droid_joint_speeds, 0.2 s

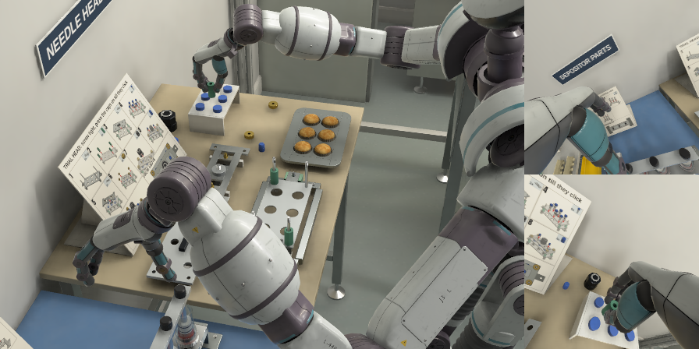R joints 33 55 -12 94 37 -73 32, 706 -575 149, 1 -3 -100, 93 -36 2, 11, tips 21 42 153, 33 73 155, 9 74 154. L joints 56 39 -12 104 40 -102 18, 728 367 361, 0 0 -100, -100 0 0, 119, tips 21 14 152, 30 -130 154, 6 -130 154. Torso joints 554. Base. Camera 404 1269 1349, 7 -77 -64, -100 -7 -3

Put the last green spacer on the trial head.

[-0.25, 0.20, 0.09, 0.33, 0.50, 0.15, -0.46, 1.00, 0.000, 0.000, 0.000, 0.000, 0.000, 0.000, 0.000, 0.000, 0.000, 0.00, 0.00, 0.00, -0.01, 0.00, 0.00, 0.00, 0.00, 0.000, 0.000, 0.000, 0.000, 0.000, 0.000, 0.000, 0.000, 0.000, 0.000, 0.000, 0.000, 0.00]
